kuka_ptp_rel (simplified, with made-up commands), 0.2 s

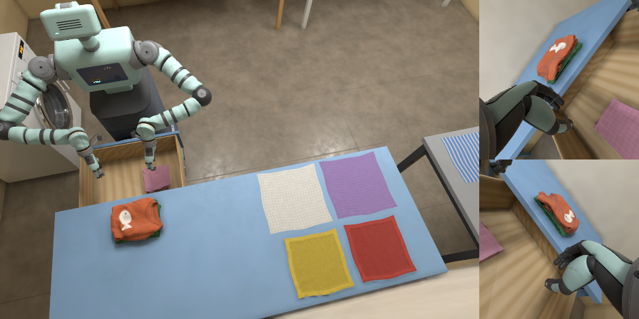R joints 68 56 -75 123 60 -87 106, 464 -121 867, 0 -1 -100, 99 16 0, 29, tips 13 19 104, 17 60 105, 3 60 105. L joints 62 54 -67 119 60 -87 98, 481 127 867, 0 1 -100, -99 17 0, 29, tips 12 -19 104, 18 -61 105, 4 -60 105. Torso joints 238. Base. Camera 1139 407 2147, -42 10 -90, 22 98 0

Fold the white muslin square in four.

R: PTP_REL {A1 0.17, A2 -0.44, A3 0.05, A4 -0.76, A5 0.95, A6 -3.85, A7 6.14}
R: GRIP(28.9)
L: PTP_REL {A1 -0.31, A2 -0.49, A3 0.17, A4 0.92, A5 1.01, A6 -5.63, A7 7.91}
L: GRIP(29.3)
